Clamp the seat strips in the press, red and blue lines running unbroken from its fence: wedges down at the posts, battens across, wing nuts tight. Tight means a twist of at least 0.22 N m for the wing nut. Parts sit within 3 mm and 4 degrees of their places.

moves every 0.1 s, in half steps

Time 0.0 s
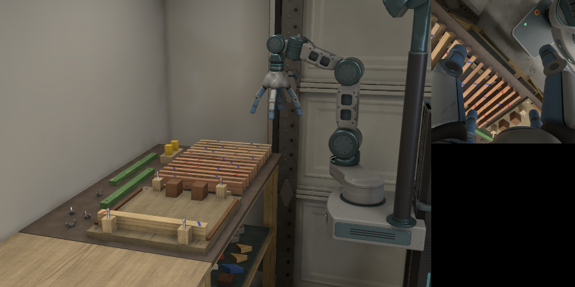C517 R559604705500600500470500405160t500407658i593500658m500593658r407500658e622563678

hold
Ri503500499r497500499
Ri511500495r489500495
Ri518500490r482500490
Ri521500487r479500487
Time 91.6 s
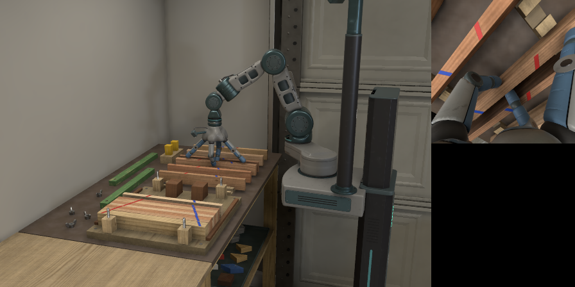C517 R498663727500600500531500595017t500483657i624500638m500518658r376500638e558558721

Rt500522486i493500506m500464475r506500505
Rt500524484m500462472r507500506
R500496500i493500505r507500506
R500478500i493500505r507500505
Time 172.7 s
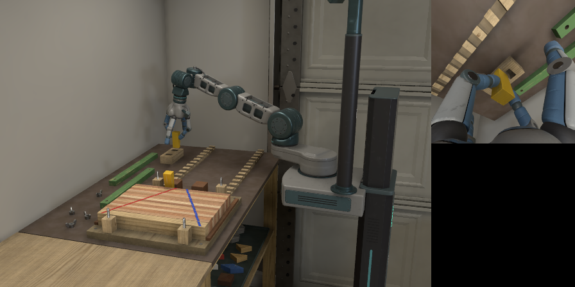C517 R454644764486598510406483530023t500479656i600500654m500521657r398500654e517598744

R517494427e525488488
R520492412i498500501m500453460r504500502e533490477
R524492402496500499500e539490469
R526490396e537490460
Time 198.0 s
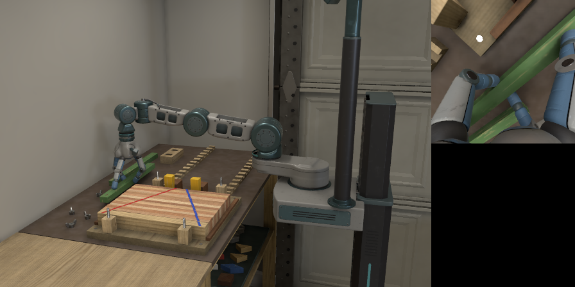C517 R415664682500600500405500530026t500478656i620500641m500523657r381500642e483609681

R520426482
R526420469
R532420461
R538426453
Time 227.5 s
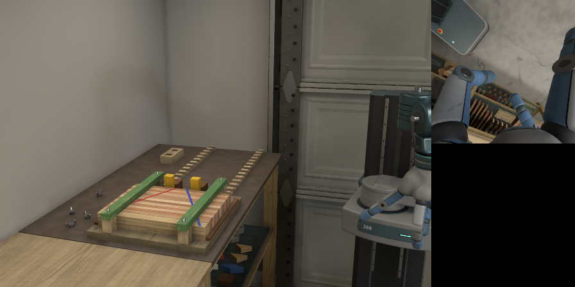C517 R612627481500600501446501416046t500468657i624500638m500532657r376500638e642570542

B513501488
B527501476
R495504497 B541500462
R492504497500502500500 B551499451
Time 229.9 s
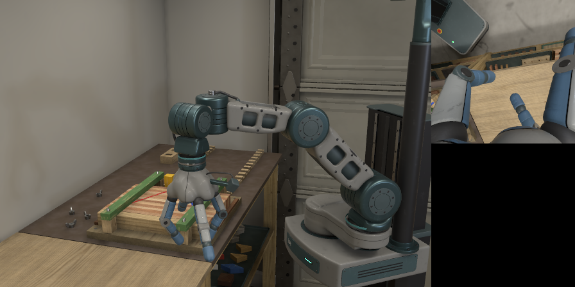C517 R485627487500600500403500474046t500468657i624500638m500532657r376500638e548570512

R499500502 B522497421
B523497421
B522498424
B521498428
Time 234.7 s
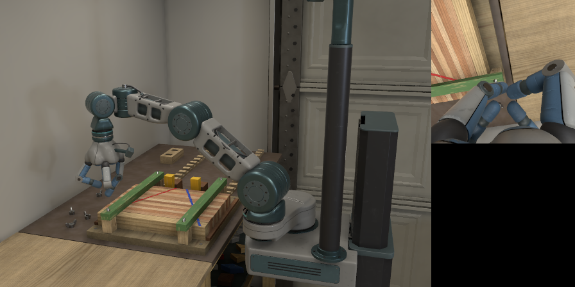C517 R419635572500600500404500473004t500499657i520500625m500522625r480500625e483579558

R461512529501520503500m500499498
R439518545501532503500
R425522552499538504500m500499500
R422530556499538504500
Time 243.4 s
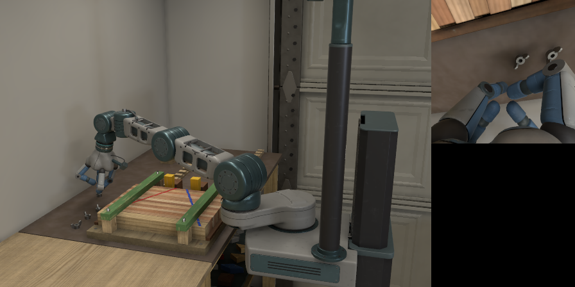C517 R393660645478597511406481472002t500500658i521500625m500521624r480500625e466605596

R487492593506494502500
R489494575506494502500
R492496560503496502500
R496496531
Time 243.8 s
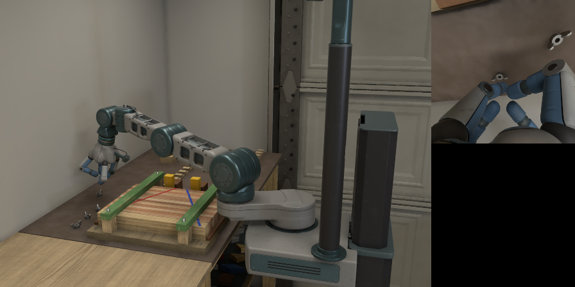C517 R391659661477596514407482468002t500500657i521500625m500521624r480500625e464606610

hold
R498500499502500501500
hold
hold
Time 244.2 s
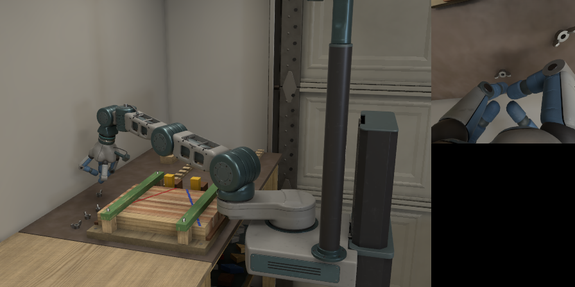C517 R391659662476596514407481468002t500500657i521500625m500521624r480500625e464606611

hold
hold
R498500499
R498500499
R498500499
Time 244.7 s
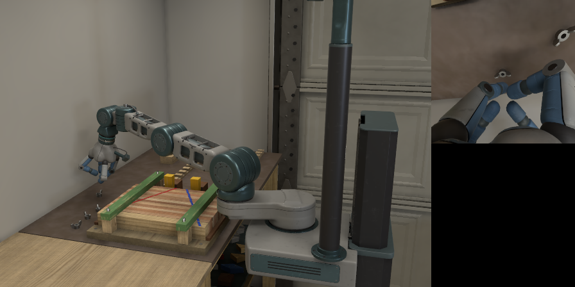C517 R391659662476596514407481468002t500500657i521500625m500521624r480500625e464606610

hold
hold
hold
R495518504496510502500
R489534509495520504500
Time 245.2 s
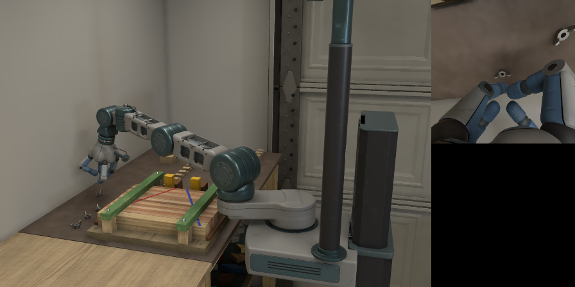C517 R390660662476596514406481471002t500500657i521500625m500521624r480500625e463607611

R488542511495522504500
R490538508495520504500
R495534504
R498528503
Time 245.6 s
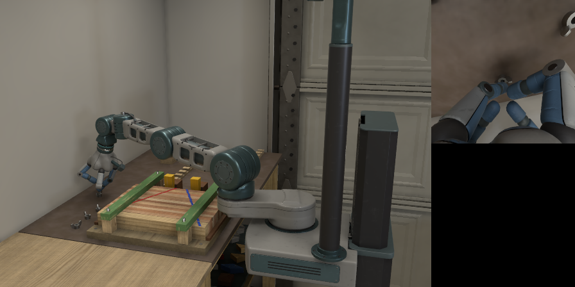C517 R388668664476596514404478484002t500500657i521500625m500521624r480500625e462610613

R497516501
R499506497
R504504498
R509504494t500499501
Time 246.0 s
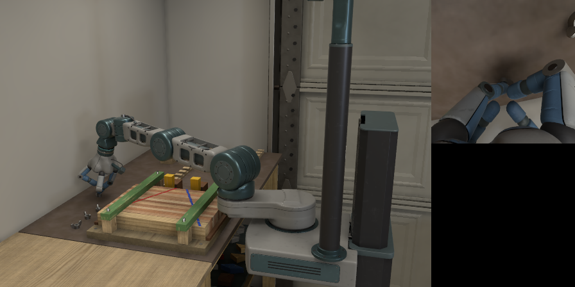C517 R389670664475596514404478484000t500501657i521500625m500521624r480500625e462611612

R521502488
R533502481t500497502
R540500477e522496462
R546500476499500497500t500496502e525498461
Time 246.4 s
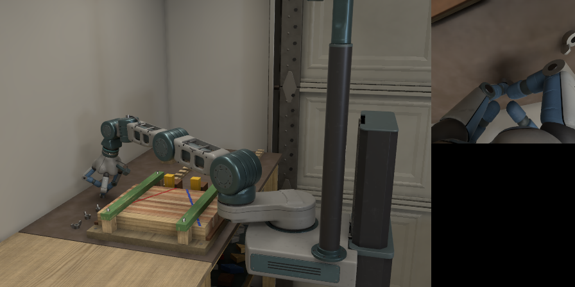C517 R393670661475596514404477484000t500502656i521500625m500521624r480500625e466610606

R549502475498500496500t500496502e526496467
R549502475497502493500t500496502
R542502478496502492500
R533502481496500492500t500495502
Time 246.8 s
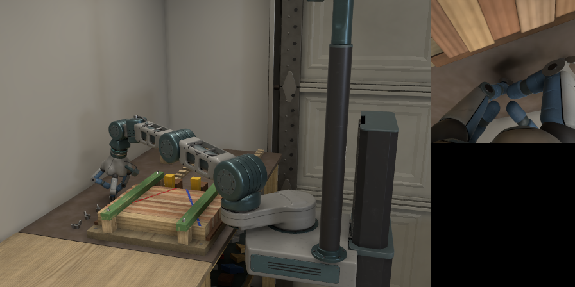C517 R404670656478597513403480485000t500501657i521500625m500521624r480500625e471608599

R518502491
R508502496t500495503
hold
hold
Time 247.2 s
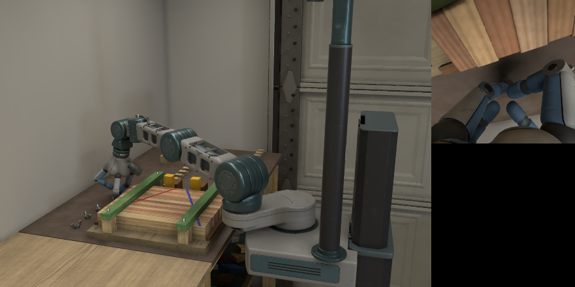C517 R406670654479597512403481485001t500501657i521500625m500521624r480500625e472607598

R500480500
R500456500498498499500
R503438499498490496500t500499500
R511432498498478492500t500503498
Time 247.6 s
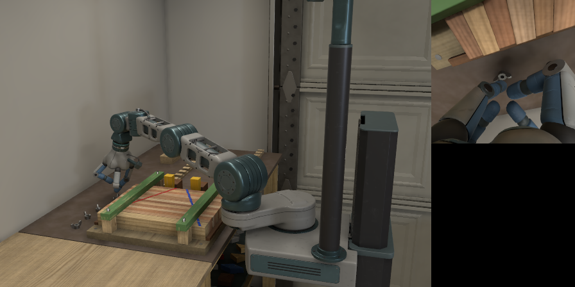C517 R407662654481598511403483482005t500497660i521500625m500521624r480500625e472603599

R518426495496464485500
R525420493494456481500
R529418493495452479500
R527422492495452479500
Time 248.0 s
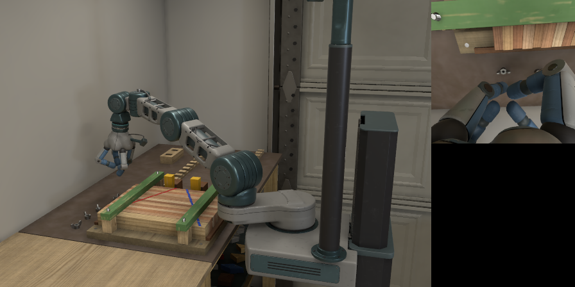C517 R411646653491599504411494455002t500500658i521500625m500521624r480500625e472591606

R523434492495458482500
R519452496495470487500
R511476498496484492500
R506492499497494498500
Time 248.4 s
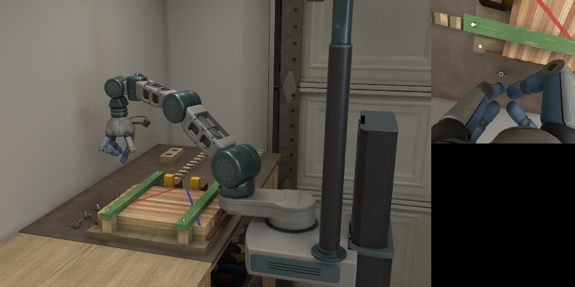C517 R415635652500600501423501436002t500500658i521500625m500521624r480500625e474580613

hold
hold
Rr499500500
Rt500487505i507500511m500507511r493500511
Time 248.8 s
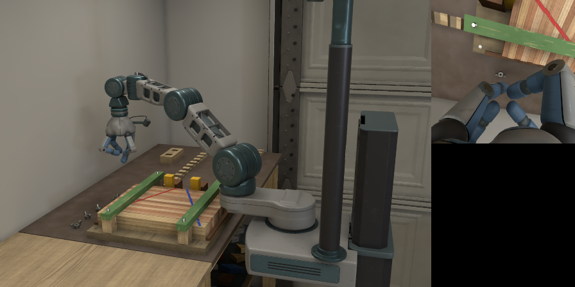C517 R416635651500600500424500436002t500499658i521500625m500521625r479500625e475578614

Rt500457510i528500529m500528529r472500529
Rt500427506i556500534m500556534r444500534
Rt500424496i565500522m500565522r435500522
hold
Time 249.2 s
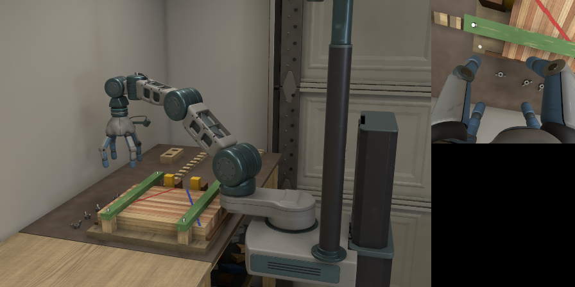C517 R416635651500600500423500436135t500423664i576500660m500576660r424500660e475578614

Rt500474491i527500498m500527498r473500498
hold
Rt500496498
R500502500t500504499i495500499m500494499r505500499
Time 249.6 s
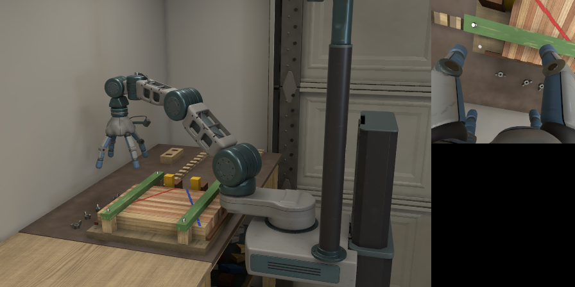C517 R416635651500600500423500436160t500407658i593500658m500593658r407500658e475578614

R496512499500502500500t500512500i488500500m500488500r512500500
R492524502500506500500t500512500m500488500
R488530504500508500500t500511500i489500500m500489500r511500500
R489530505500508500500t500511500i490500500m500489500r511500500
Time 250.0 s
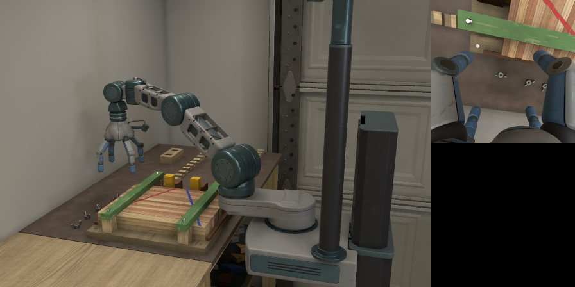C517 R414640652500600499421500439138t500422658i580500658m500579658r420500658e473582614

R489530505500506500500t500511500i490500500m500489500r511500500
R489530505502506501500t500511500i490500500m500489500r511500500
R488530504502506501500t500511500i490500500m500489500r511500500
R489528502500506500500t500511500i490500500m500489500r511500500
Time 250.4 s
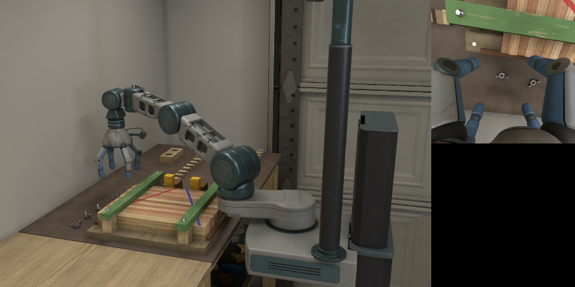C517 R412646653500600500419500442115t500434658i570500658m500568658r432500658e470589613

R489528505500506500500t500511500i490500500m500489500r511500500
R489530505500508500500t500512500i490500500m500489500r511500500
R488530504500508500500t500512500i489500500m500489500r511500500
R488530504500506500500t500512500i489500500m500488500r512500500
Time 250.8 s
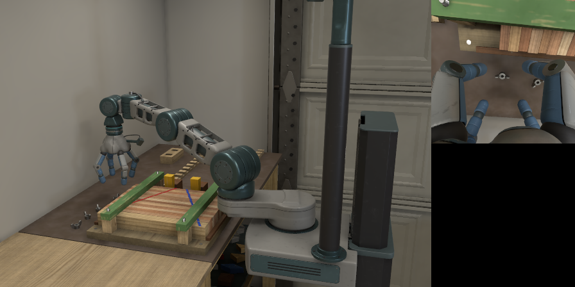C517 R409653653500600500415500447085t500450658i556500658m500554658r446500658e467595614

R489530505500506500500t500512500i488500500m500488500r512500500
R488528504502506501500t500507500i488500500m500488500r513500500
R488528504502506501500t500506499i487500499m500489499r511500499
R491528503500506500500t500504499i493500499m500494499r506500499
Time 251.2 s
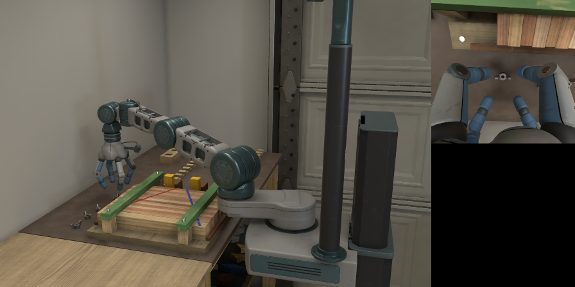C517 R407659654500600500413500451061t500460657i543500658m500540658r460500658e465602615

R495516504t500503500i493500500m500496500r504500500
R497506501500502500500t500503500i495500499m500495499r505500499
Rt500509497i485500495m500485495r516500495
Rt500500501i499500500m500499500r501500500
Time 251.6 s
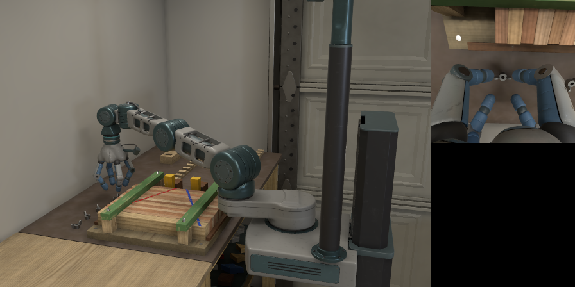C517 R406661654500600500412500452046t500467656i533500656m500531655r469500655e465604616

Rt500498501m500503501r497500501
hold
R502498501
hold
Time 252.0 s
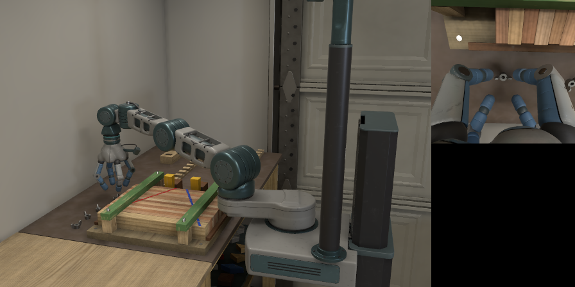C517 R406660655500600500412500452055t500463658i537500657m500537657r463500657e465604616

hold
hold
R499522497t500506500i494500500m500495500r506500500
R499542497t500504500i497500500m500497500r503500500
R497550498t500505498i492500498m500493498r508500498
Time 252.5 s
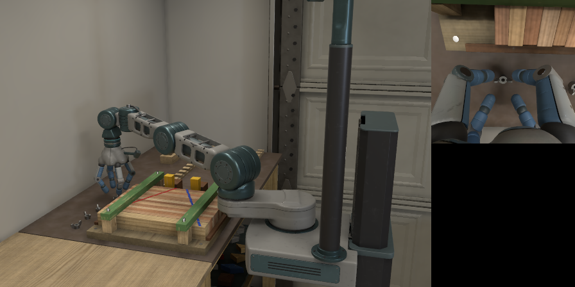C517 R407663654500600500412500452051t500465658i535500658m500535657r465500657e465608615

R499544502502500501500t500505500i495500500m500496500r504500500
R500534500m500496500r504500500
R501526498i497500501r503500501
Rt500504500i496500500m500497500r504500500
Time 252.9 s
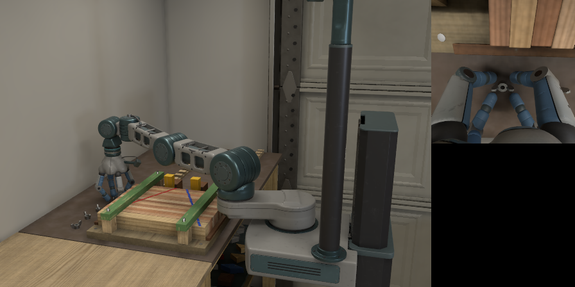C517 R406672654500600500412500452040t500471658i529500657m500530657r470500657e464616615

Rm500496500r504500500
R499506502t500505500i495500500r505500500
Rt500505500i496500500m500496500r504500500
Rt500505500i496500500m500496500r504500500
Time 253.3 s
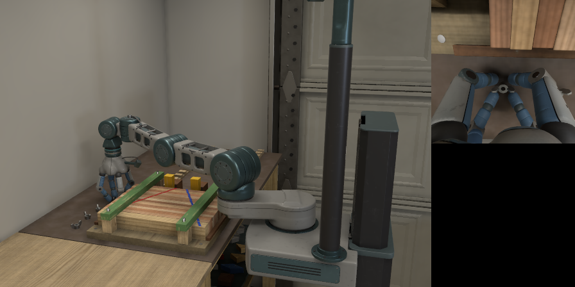C517 R407672654500600501412500452031t500476657i525500657m500526657r475500657e464617615

Rt500505500i496500500r504500500
Rt500505500i496500500m500496500r504500500
Rt500505500i496500500r504500500
Rt500505500i496500500m500496500r504500500
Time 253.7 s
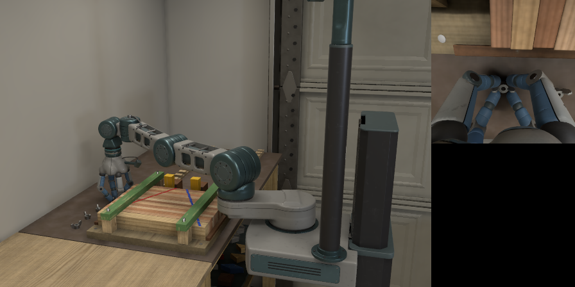C517 R407672655500600501412500452022t500481657i521500657m500522657r480500657e464617615

Rt500505500i496500500m500496500r504500500
Rt500505500i496500500r505500500
Rt500501500i496500500m500501500r505500500
Rt500503498i497500498m500497498r504500498
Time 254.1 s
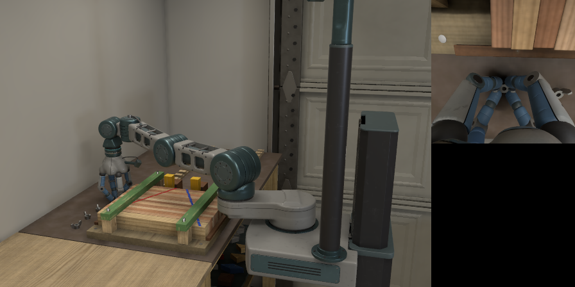C517 R407672655500600501412500452017t500485658i518500658m500520658r483500658e464617615

Rt500508495i489500494m500488494r512500493
Rt500513493i481500489m500479490r519500489
Rt500514492i479500487m500477488r521500487
R501496498t500513493i479500488r520500488
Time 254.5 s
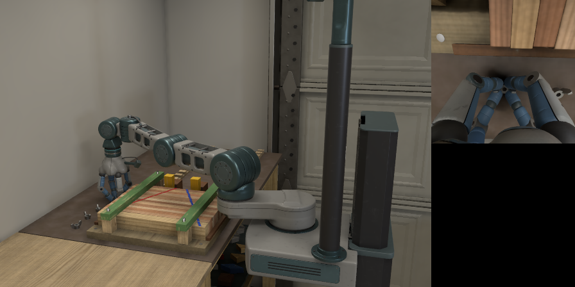C517 R406672655500600501412500452013t500487656i516500656m500519656r485500656e464617615

R501484498m500479488
R502462497i480500489m500478488
R507442497
R517428497
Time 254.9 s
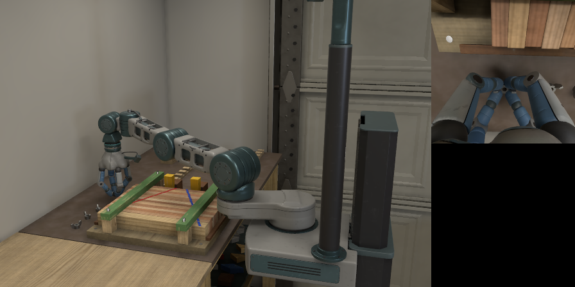C517 R407665654500600500412500452013t500487656i516500656m500519657r485500656e465610614

R531418497
R543414498
R552414499
R562426509
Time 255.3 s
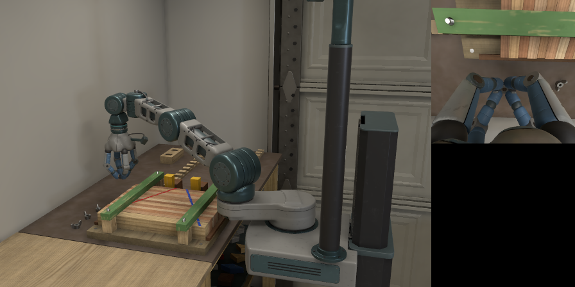C517 R415648654499600501412500452013t500487656i516500656m500519657r485500656e471592611

R576442521
R586466531498498499500
R589486533
R580502529
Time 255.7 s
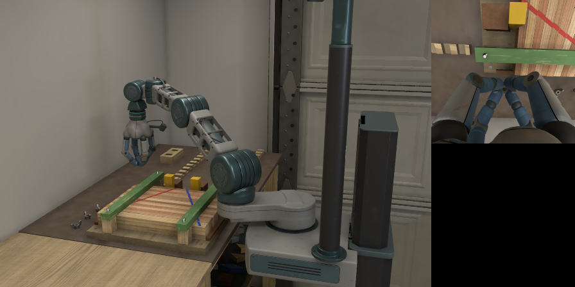C517 R432640659499600500413500451013t500487656i516500656m500519657r485500656e481584611

R562516523
R545524519t500512494i480501489r519501489
R536528515i480501488m500477487r519501489
R525522510i480501488r519501489
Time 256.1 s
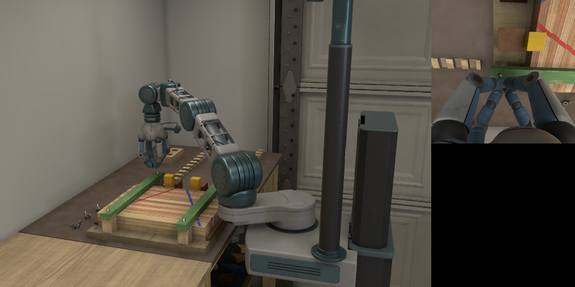C517 R443644663500600500413500451013t500487656i516500656m500519657r485500656e487588611

R512510504i480502489r520502489
Ri480502489r520502489
Ri480502489r519502489
Ri480502489r519502489
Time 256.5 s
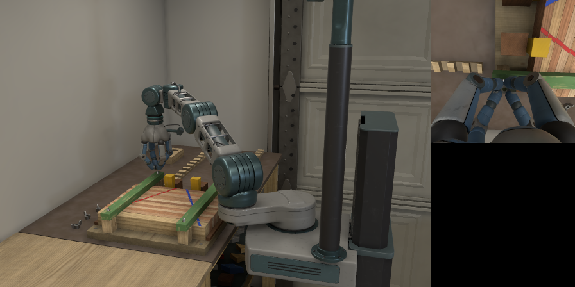C517 R445645664500600500413500451013t500487656i516500656m500519657r485500656e487589611

R501504503i480502488m501477487r519502489
R502510504i480502488m501477487r519502489
R504514505i480502488m501477487r519502489
R502514501i480502488m501477487r520502489
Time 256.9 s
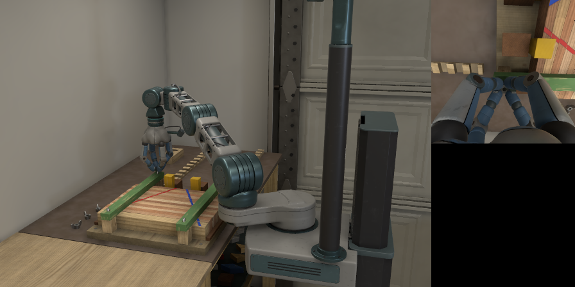C517 R445647664500600500413500451013t500487656i516500656m500519657r485500656e487591612

R500510500i480502488m501477487r520502488
R500506500i480502488m501477487r519502488
Ri480502488m501477487r520502488
Ri480502489m501478488r519502489
Ri480502489m501478488r519502489
Rt500506497i489501495m500488494r510501495
Rt500499500i500500499m500499500r500500499
Rt500498500i502500500m500502500r498500500
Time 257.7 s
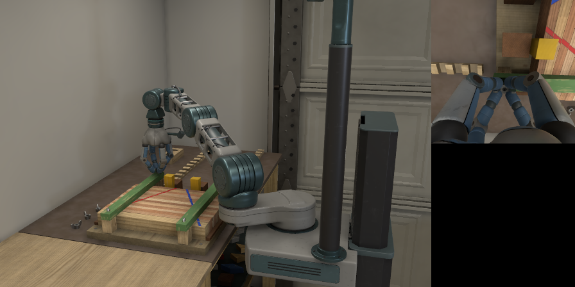C517 R445648664500600500413500451015t500486657i517500657m500520657r483500657e487592612

Rt500496500i504500500m500504500r496500500
Rt500488500i511500500m500511500r490500500
Rt500475500i524500500m500525500r475500500
Ri520500500m500519500r479500500
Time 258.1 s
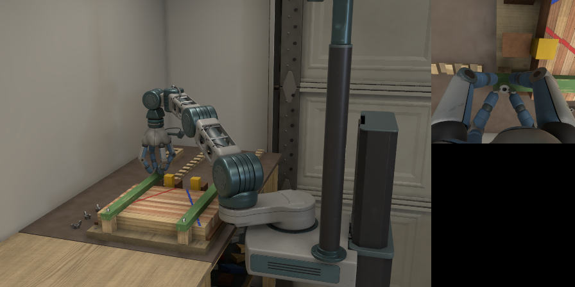C517 R445648664500600500413500451048t500468657i532500657m500535657r469500657e487592612

Rt500486500i513500500m500510500r486500500
hold
Rt500499501
R494496505
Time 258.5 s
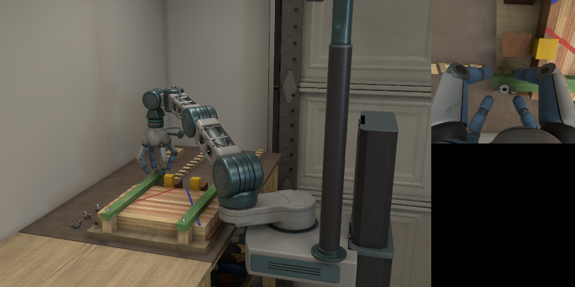C517 R445648664500600500413500451062t500460657i540500657m500540657r460500657e487592612

R485488519
R471486521500498500500
R458492512500494500500
R453498509500490500500
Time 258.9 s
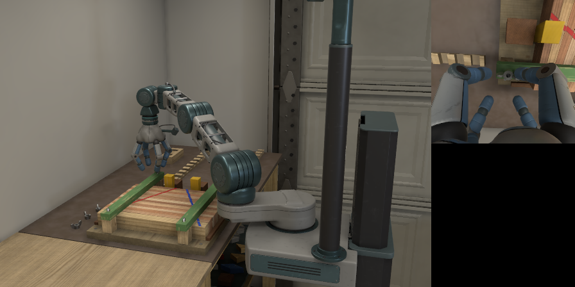C517 R440646668500600500414500449062t500460658i541500657m500540657r460500657e484590616

R456500521500488500500
R474502538500488500500i498500500
R497502547501488503500i497500500
R520500538501488503500i495500500
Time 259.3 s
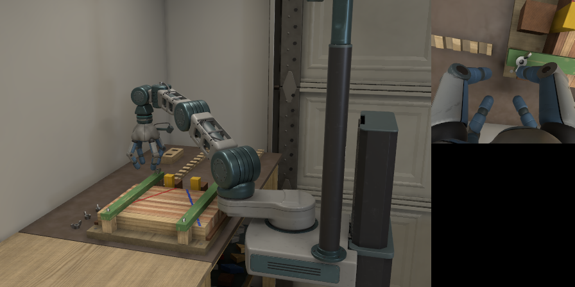C517 R434647674501600500419500442062t500460658i544500658m500540657r460500657e481590624

R538500522502488501500
R546500500500488500500i495500500
R543500476500488500500i499500500
R526500459500488500500
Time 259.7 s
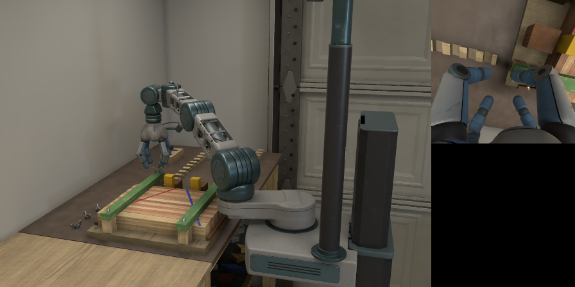C517 R442646674500600500424500435062t500460658i534500656m500540657r460500657e485590623

R501502450500488500500i505500501
R479502454500488500500i507500501
R460502467500488500500i509500502
R449500486498488499500i507500501
